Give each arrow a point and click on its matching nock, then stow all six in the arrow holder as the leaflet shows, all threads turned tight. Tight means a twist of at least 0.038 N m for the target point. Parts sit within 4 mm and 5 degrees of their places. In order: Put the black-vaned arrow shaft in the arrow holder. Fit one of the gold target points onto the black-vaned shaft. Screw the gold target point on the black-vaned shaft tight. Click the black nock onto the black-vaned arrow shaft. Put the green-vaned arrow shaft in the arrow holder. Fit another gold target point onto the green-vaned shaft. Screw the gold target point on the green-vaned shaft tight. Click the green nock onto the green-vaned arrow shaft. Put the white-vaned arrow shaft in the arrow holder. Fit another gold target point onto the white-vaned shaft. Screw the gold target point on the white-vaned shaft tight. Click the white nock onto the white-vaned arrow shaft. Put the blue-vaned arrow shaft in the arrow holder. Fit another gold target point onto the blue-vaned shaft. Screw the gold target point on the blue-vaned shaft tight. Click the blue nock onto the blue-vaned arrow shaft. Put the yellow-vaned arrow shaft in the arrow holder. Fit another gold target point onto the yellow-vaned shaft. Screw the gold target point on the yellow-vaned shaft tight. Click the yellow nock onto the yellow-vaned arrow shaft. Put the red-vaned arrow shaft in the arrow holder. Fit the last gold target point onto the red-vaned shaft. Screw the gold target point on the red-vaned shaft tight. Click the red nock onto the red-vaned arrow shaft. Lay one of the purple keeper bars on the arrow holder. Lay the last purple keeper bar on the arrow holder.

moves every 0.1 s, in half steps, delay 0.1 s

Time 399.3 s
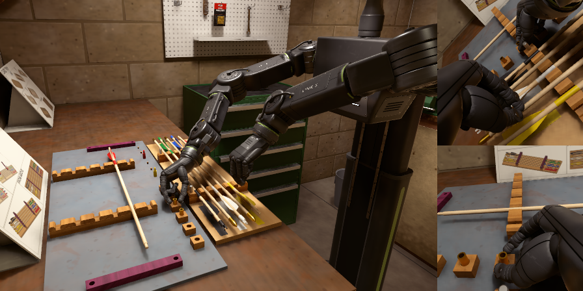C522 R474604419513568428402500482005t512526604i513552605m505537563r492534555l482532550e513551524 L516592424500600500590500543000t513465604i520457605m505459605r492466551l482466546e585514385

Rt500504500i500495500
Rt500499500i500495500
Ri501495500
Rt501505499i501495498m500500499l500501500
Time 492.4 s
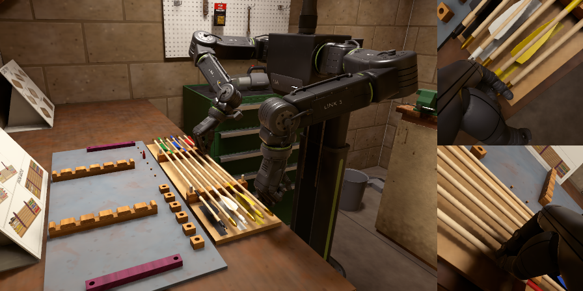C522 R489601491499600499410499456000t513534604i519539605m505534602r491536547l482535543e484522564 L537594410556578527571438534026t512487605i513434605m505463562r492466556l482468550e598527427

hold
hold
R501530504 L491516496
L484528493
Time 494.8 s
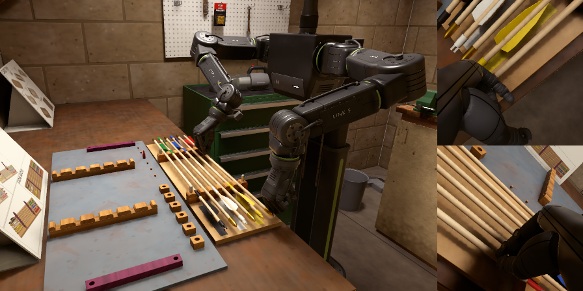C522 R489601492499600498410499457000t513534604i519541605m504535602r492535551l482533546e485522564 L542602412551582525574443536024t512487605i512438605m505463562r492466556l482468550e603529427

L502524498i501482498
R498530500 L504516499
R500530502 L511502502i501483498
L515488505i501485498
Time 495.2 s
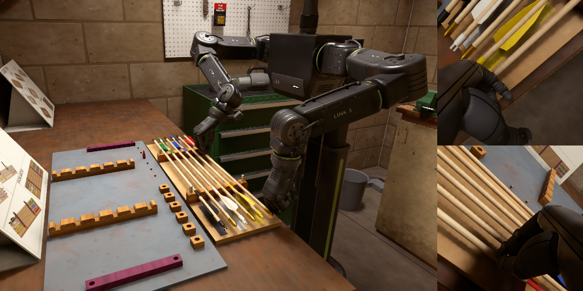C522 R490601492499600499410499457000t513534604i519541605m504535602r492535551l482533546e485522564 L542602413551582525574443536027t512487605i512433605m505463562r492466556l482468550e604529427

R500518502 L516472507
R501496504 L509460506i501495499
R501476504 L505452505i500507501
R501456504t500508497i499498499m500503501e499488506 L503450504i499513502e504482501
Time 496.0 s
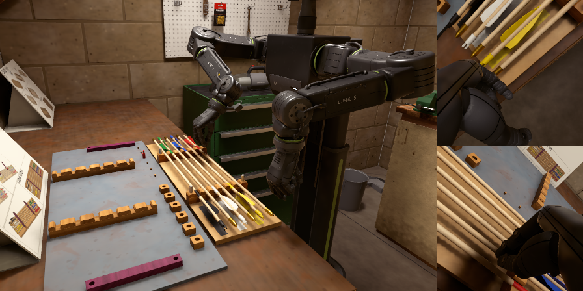C522 R490594492500600500410500456000t513536604i520541605m505538603r492535551l482534546e484517566 L545591413555579527571438535026t512487605i513434605m505463562r492466556l482468550e608526428

Rt501512495i498493497r500500499
Rt501512495m500497499r500500498l500500499
Rt501509496i498494497m500498499l500501498
Rt500501500i499498499m500502501r500501498
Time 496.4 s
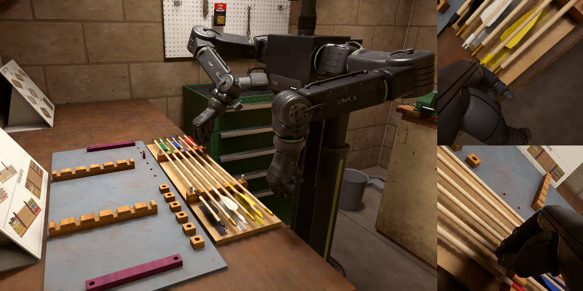C522 R489593491500600500410500456000t513537603i520542605m505538603r492535549l482534545e484517566 L545591413556578527571438534026t512487605i513434605m505463562r492466556l482468550e608526428

R503502504t499500499i500498499r500501499l501500500 L503500504
Rm500502501r500500501 L505500505
Rl501499502
R501502504r500499502
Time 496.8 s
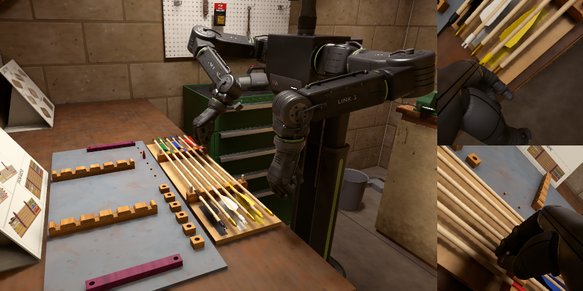C522 R489594492500600500410500456000t514536603i521542605m505539603r492535549l482534544e484517566 L545591414556578527571438534026t512487605i513434605m505463562r492466556l482468550e608526428

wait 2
L501498504
hold
Rt499499500i500502501
Rt498487503i500516504m499496492r500500501
Rt499473504i498531503m498493477r500500502l500500501
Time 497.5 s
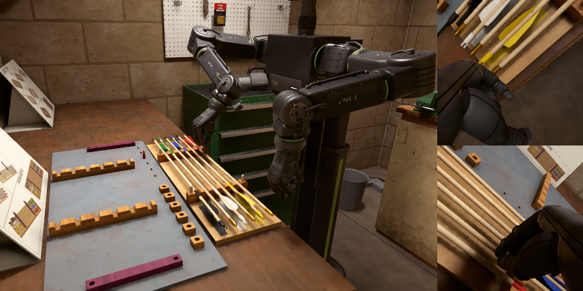C522 R489594492500600500410500456000t514535603i521543605m505539603r492535550l482534546e484517566 L545591414556578527571438534026t512487605i513434605m505463562r492466556l482468550e608526428

Rt498463501i495539499m499497467
Rt500465497i494529497m501503470r500500502l500500501
Rl500500501
Ri496509497r500500502l500500501
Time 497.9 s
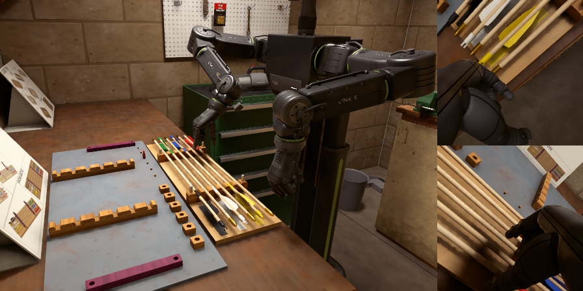C522 R489594492500600500410500456036t512506607i518576608m503532574r492535552l482534547e484517566 L545591414556578527571438534026t512487605i513434605m505463562r492466556l482468550e608526428

Ri497505498m501501498l500500501
Rt500499500r500500502l500500501
Rl500500501 Lt501501500i500498500m500500501
Rr500499501l500500501 Lt500507501i501491501m500498513
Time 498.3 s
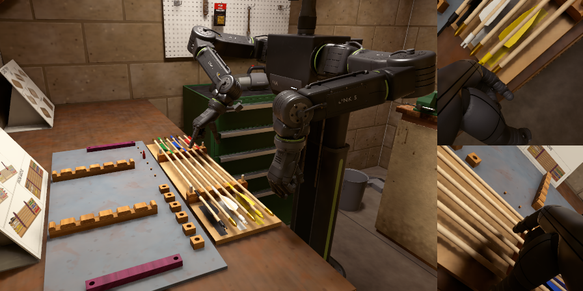C522 R489594492500600500410500456061t513489603i513589604m505537563r492534555l482534548e484517566 L545591414556578527571438534026t512487605i513434605m505463562r492466556l482468550e608526428

Lt500515501i504484501m499488531
Rl501499501 Lt500520499i505483500m500462539
Lt501516497i506486497m501451528
Lm501460512
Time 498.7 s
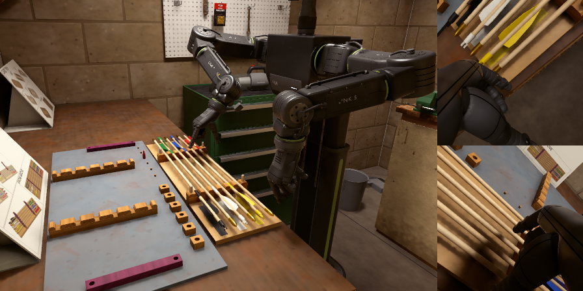C522 R489594492500600500410500456061t513489603i513589604m505537563r492534555l482533549e484517566 L545591414556578527571438534054t512501606i516418606m504451594r492466556l482468550e608526428

Lm501479501
hold
hold
hold
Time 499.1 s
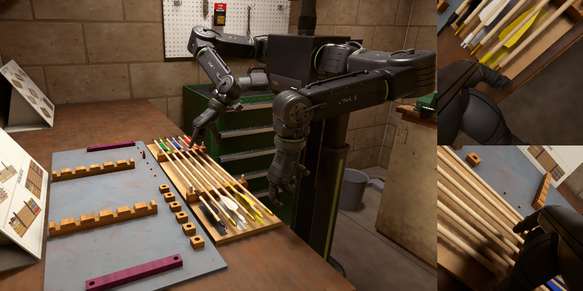C522 R489594492500600500410500456061t513489603i513589604m505537563r492534555l483533550e484517566 L545591414556578527571438534081t513510603i520414605m505410605r492466556l482468550e608526428

hold
R472482505505494505500t500503501i500497501 L479498528494500511500t499491502i500501500m500503500
R442468507512486510500t500508501i500492501 L457498553490500522500t499488502i500503500m500505500
R412468510517476517500t500511501i500489501 L440496572486502531500i500502500
R399478513522472520500t500512500i500489500 L436496579484500534500t500494500i500499499m500505500
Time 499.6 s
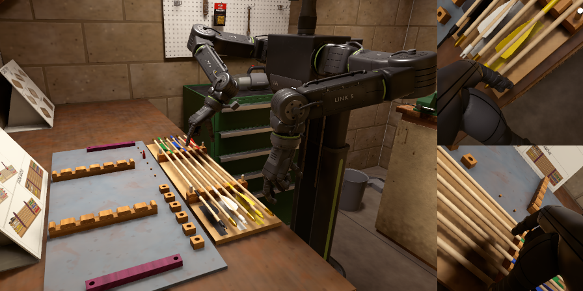C522 R484591492497600504412499452052t513495604i513583605m505537563r492534555l483533550e484515567 L541592418550583524575444536072t512501605i519419607m505414605r492466556l482468550e609526428

R394492512523470522500t500511500i500487500e491506518 L434498582484500536500t500496500i500497498m500505500
R396500511523470522500t500512500i500487500e491516516 L434500582484500536500t500496500i501497498m500505500
R398504511522470520500t500514500i500487500e487532519 L434500582484500536500t500495500i501492498m500505500
R401506513524470520500t500512500i500488500e489534516 L434498582484500536500m500505500
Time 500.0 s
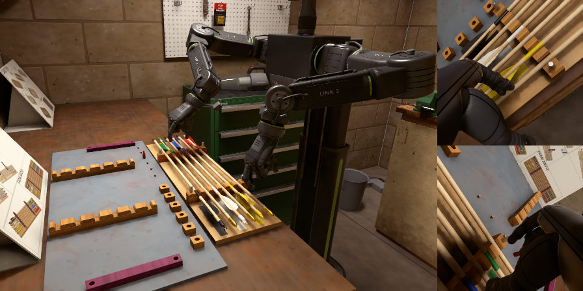C522 R466590494483597515422496437030t513509605i513567605m505537563r492534555l483533550e483515571 L529592431533593515584464541063t512496605i520421607m505420605r492466556l482468550e609526428

R401506513524470520500t500510500i500493500e489542516 L434498582484500536500t500496500m500505500
R401506513523470522500t500507500i500495500e492540510 L434500582484500536500t500496500m500505500
R401506513523470522500t500503500i500497500e496530501 L434500582484500536500t500496500m500505500
R407506512521470523500t500499500i500499500e498526500 L437500577486502535500t500496500m500505500
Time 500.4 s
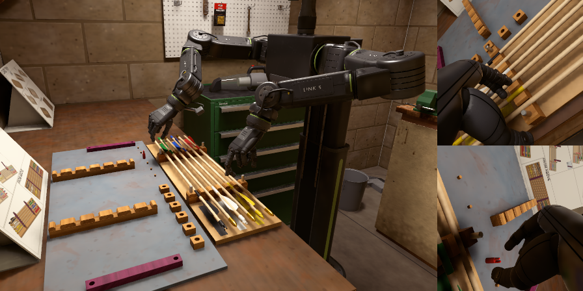C522 R449591496469592525435498424013t513521605i513558605m505537563r492534555l483533550e481521573 L517592443514599506589485543059t512491605i520413605m505426605r492466556l482468550e603527427

R435504510515478515500t500505499i500494499m500500498r500500499e498522500 L456500557491502526500t500497500m500505500
R465502507t500502500i500499500m500500499r499500500 Lt500497500m500505500
Rt500504499i500497499 Lt500497500m500505500
Rt500499500i500502500m500500501 Lm500505500
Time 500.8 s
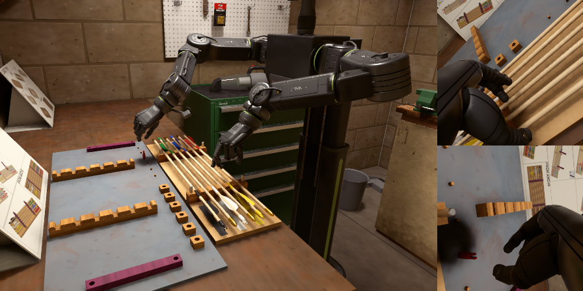C522 R437591497459587528444500417009t513524604i513554605m506537562r492533555l483533550e480524574 L509592452501600500590499543052t512487605i520413605m505432605r492466556l482468550e596528427

Lt500498500m500505500
Lt500497500m500505500
Lm500505500
Lt500497500m500505500
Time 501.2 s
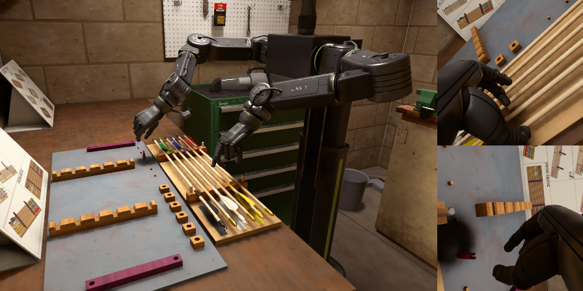C522 R437591497459587528444500417010t513523604i513555605m506537562r491533555l482533550e480524574 L510592452500600501590500543047t513485605i520413605m505438605r492466556l482468550e596528427

R503498504 L500498502t500497500m500505500
Lm500505500
Lt500497500m500505500
Lt500497500m500505500
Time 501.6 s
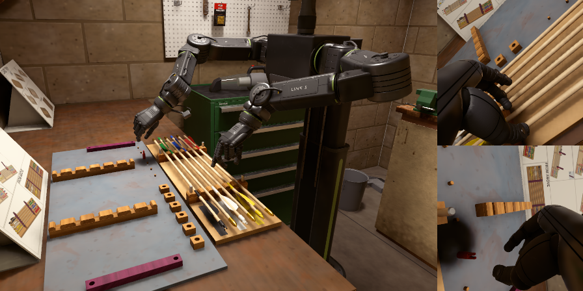C522 R438591497459587528444500417011t513523604i513555605m506537562r491533555l482533550e480524574 L509592452500600501590500543040t513481605i520413605m505445605r492466556l482468550e596528427

Lt500497500m500505500
Lt500497500m500505500
Lt500496500m500505500
Lt500496500m500505500
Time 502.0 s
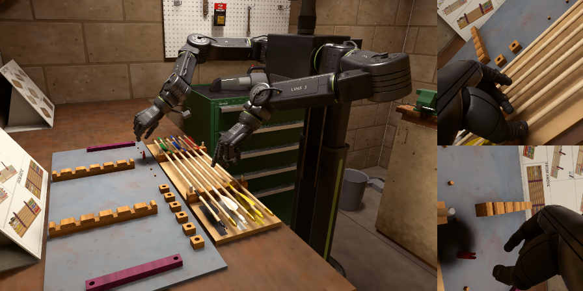C522 R438591497459587528444500417011t513523604i513555605m506537562r491533555l482533550e480524574 L509592452500600501590500543034t513478605i520413605m505451606r492466556l482468550e596528427

Lm500505500
Lt500497500m500505500
Lt500496500
Lt500496500
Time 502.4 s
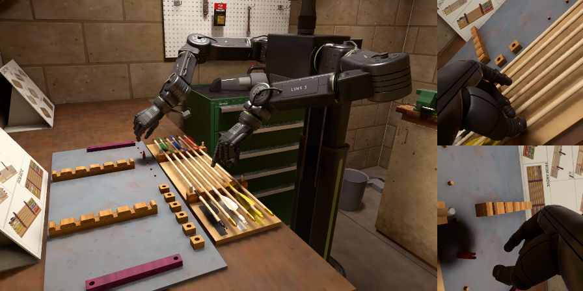C522 R438591497459587528444500417011t513523604i513555605m506537562r491533555l482533550e480524574 L509592452500600501590500543027t513474605i520413605m505457606r492466556l482468550e596528427

Lt500496500
Lt500496500
Lt500496500
Lt500496500
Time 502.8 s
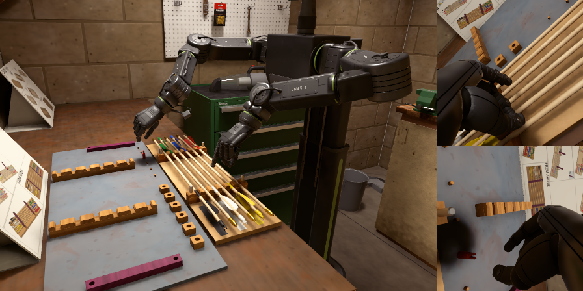C522 R438591497459587528444500417011t513523604i513555605m506537562r491533555l482533550e480524574 L509592452500600501590500543022t513469605i520413605m505458606r492466556l482468550e596528427

Lt500495500
Lt500499499i500501500m500501499
Lt500494497i499504501m500504498r500500499l501499499
Lt500498499i500504500m500501499r499500500l501500500
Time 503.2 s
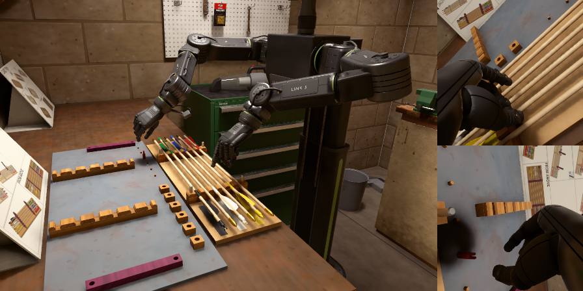C522 R438591497459587528444500417011t513523604i513555605m506537562r491533555l482533550e480524574 L509592452500600501590500543018t513465605i520413605m505458606r492466556l482468550e596528427

Lt499498500i500505500
Lt499499501i500504500
R500504502 Li500504500
R502528502 Li500504500m500501500
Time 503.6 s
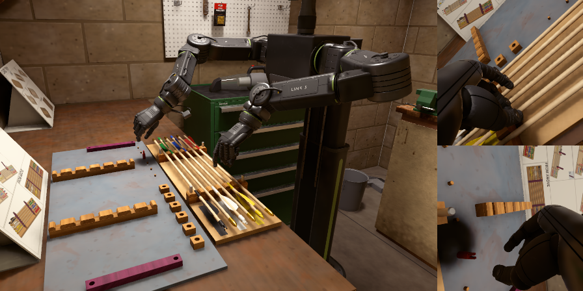C522 R438591497459587528444500417011t513523604i513555605m506537562r491533555l482533550e480524574 L509592452500600501590500543014t513465605i520419605m505458605r491466556l482468550e596528427

R502552502 Li500504500
R502562502 Li500504500
R502560502 Li500504500
R503550504 Li500504500
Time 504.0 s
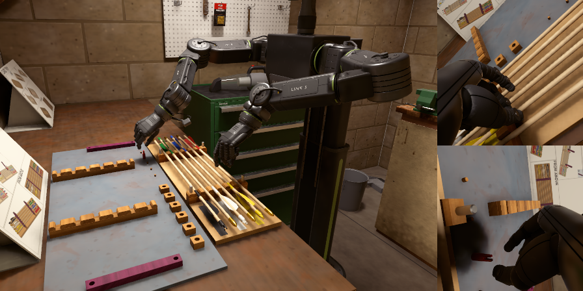C522 R437599497459587528444500417011t513523604i513556605m506537562r491533555l482533550e481529572 L509592452500600501590500543011t513464605i520425606m505457606r491466556l482468550e596528427

R503540504e504542497 Li500504500
R503526504 Li500504500
Li500504500
Li500505500
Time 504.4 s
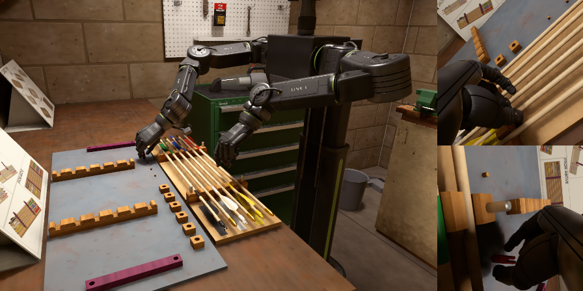C522 R438606497459587528444500417011t513523604i513556605m506537562r491533555l482533550e481535572 L509592452500600500590500543008t513464605i520430605m505457606r491466556l482468550e596528427

Li500505500
R501498504 Li500505500
Li500505500
Li500505500
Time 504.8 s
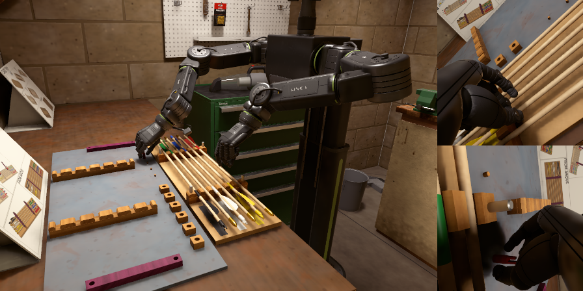C522 R438606497459587528444500417011t513523604i513556605m506537562r491533555l482533550e481535572 L509592452500600501590500543006t513464605i520435606m505457606r491466556l482468550e596528427

Li500506500
R500498502 Li500506500
Li500506500
Li500506500
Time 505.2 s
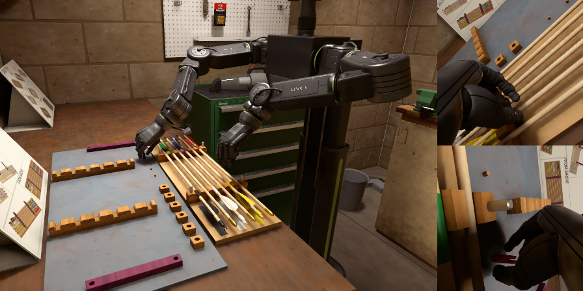C522 R438606497459587528444500417011t513523604i513556605m506537562r491533555l482533550e481535572 L509592452500600501590500543002t513464605i520442606m505457606r491466556l482468550e596528427

Li500506500
R501498504 Li500506500
Li500506500
Ri500502500 Li500506500
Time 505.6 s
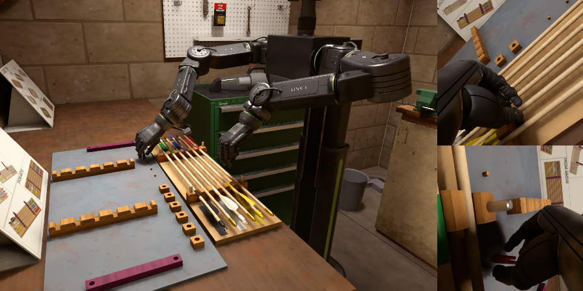C522 R438606497459587528444500417011t513523604i513556605m506537562r491533555l482533550e481535572 L509592452500600501590500543000t513464605i520449606m505457606r491466556l482468550e596528427

Rt500504500i500497500 Li500507500
Lt500496499i500502499m500502499
Rt500504500 Li499502499r500500499l500499499
Rt500504500i500497500 Lr500500498
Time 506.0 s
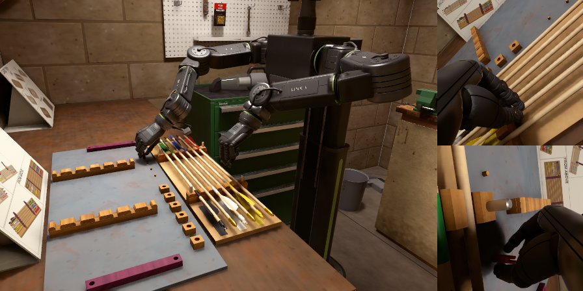C522 R437606497459587528444500417006t513526604i513553605m506537562r491533555l482533550e481535572 L509592452500600501590500543000t513464605i520456606m505457606r491466556l482468550e596528427

Ri500497500 Lt500495498m500503498l500499498
Rt500503500i500497500 Lr500500498
Rt500504500i500497500 Lm500503499
Rt500499500i500497500 Li500502499r500499499l500500499
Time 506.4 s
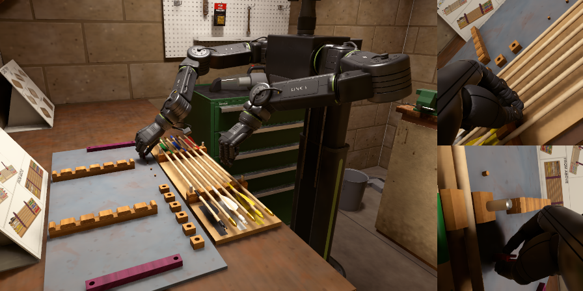C522 R438606497459587528444500417002t513529604i513550605m506537562r491533555l482533550e481535572 L509592452500600501590500543000t513463605i520455606m506458605r491466553l482466548e596528427

Lr500499499
Rt500504499i500497499m500500499r500500499
Rt500507498m500500497r500500498l500500498 Lr500500499
Ll501500499
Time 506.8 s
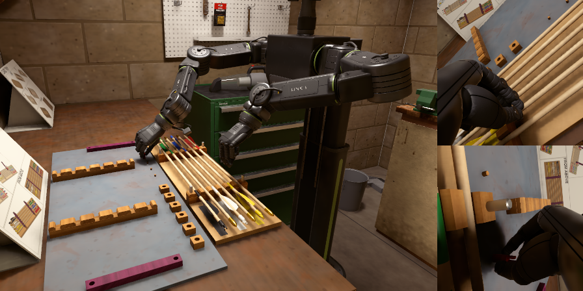C522 R437606497459587528444500417001t513529604i513549605m506537562r491533555l482533549e481535572 L509592452500600501590500543000t513463604i520455605m506458606r491465552l482466547e596528427

R503484506t501505499m500500497r500500498 L501502504
R503462507497502496500i500497499m500500498r500501498l500501498 L500510502
R507440517492500489500m500500498 L500516502
R513426528486500478500 L503520504
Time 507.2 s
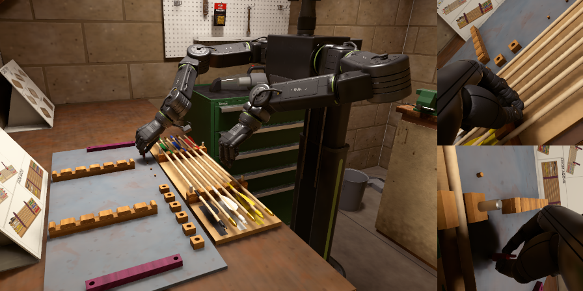C522 R438604497459587528444500417000t513530604i513550605m506537559r491533553l482533547e481534573 L509593452500600501590500543000t513463604i520455605m506458606r491466552l482466547e596528427

R516428540480500471500 L503522504
R518438543478502468500 L503520504
R519452545475502466500e487476582 L501516504
R519466547471504465500
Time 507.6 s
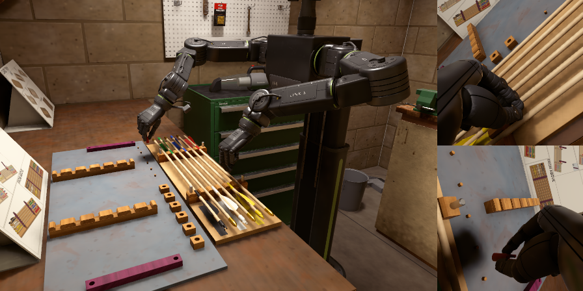C522 R441592503473595518443499418000t513531604i513550605m506537558r491534552l482534546e477528584 L509597452500600500590500543000t513463604i520455605m506458606r491466552l482466546e595530427

R519478547469504463500 L500502502
R519490549467506464500
R519494547467506466500
R519498547467508467500 Lt500496498
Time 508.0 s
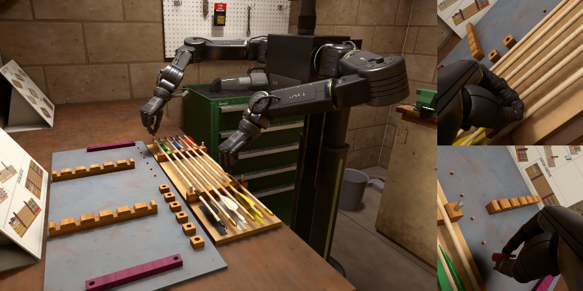C522 R444589510493600501441497419000t513531604i513550605m506537558r491534552l482534546e476527599 L509598452500600501590500543000t513463604i520455605m506458606r491466552l482466546e594530427

R519500545468508469500
R519500545466510472500
R521502545466510472500
R521500547464512472500 Lm499502499r500500499
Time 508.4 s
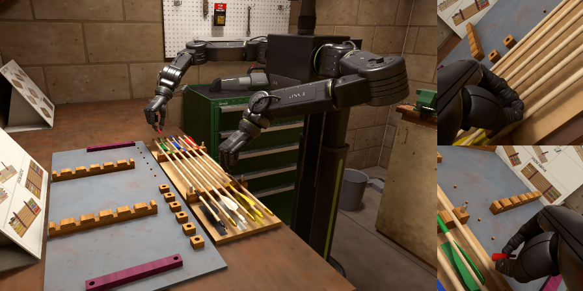C522 R447589515508598484437493423000t513531604i513550605m506537558r491534552l482534546e477531612 L509598452500600501590500543000t514463604i520455605m506458606r491466552l482466546e594530427

R523500549463512474500e522518573
R524500550463514476500e526518574
R524502550463514476500
R526502550465514476500 Lt500495499m500503498
